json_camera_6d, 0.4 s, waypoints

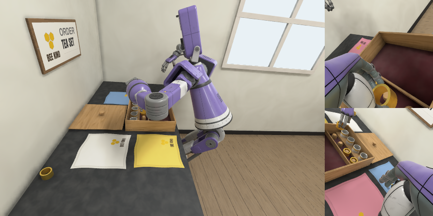R 64 -339 1361, -9 87 49, -86 18 -48, 96, tips 15 -12 123, 21 106 124, 4 106 125, -13 107 122. L -127 1 1013, -10 87 48, -37 42 -83, 37, tips 15 -20 124, 24 -73 125, 6 -73 125, -10 -42 56. Base. Camera 648, 10 -87 -49
{"right": {"position": [0.064, -0.339, 1.361], "rotation": [0.506, 0.465, -0.726, -0.858, 0.180, -0.482], "gripper": 0.096, "thumb": [0.015, -0.012, 0.123], "index": [0.021, 0.106, 0.124], "middle": [0.004, 0.106, 0.125], "ring": [-0.013, 0.107, 0.122]}, "left": {"position": [-0.127, 0.001, 1.013], "rotation": [0.925, 0.256, -0.281, -0.368, 0.416, -0.832], "gripper": 0.037, "thumb": [0.015, -0.020, 0.124], "index": [0.024, -0.073, 0.125], "middle": [0.006, -0.073, 0.125], "ring": [-0.010, -0.042, 0.056]}, "base": [0.000, 0.000, 0.000]}

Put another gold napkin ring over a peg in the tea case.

{"right": {"position": [0.064, -0.339, 1.361], "rotation": [0.506, 0.464, -0.727, -0.857, 0.178, -0.483], "gripper": 0.096, "thumb": [0.015, -0.012, 0.123], "index": [0.021, 0.106, 0.124], "middle": [0.004, 0.106, 0.125], "ring": [-0.013, 0.107, 0.122]}, "left": {"position": [-0.131, 0.007, 1.078], "rotation": [0.926, 0.259, -0.273, -0.364, 0.425, -0.829], "gripper": 0.023, "thumb": [0.016, -0.037, 0.120], "index": [0.023, -0.064, 0.124], "middle": [0.006, -0.064, 0.123], "ring": [-0.010, -0.042, 0.056]}, "base": [0.000, 0.000, 0.000]}
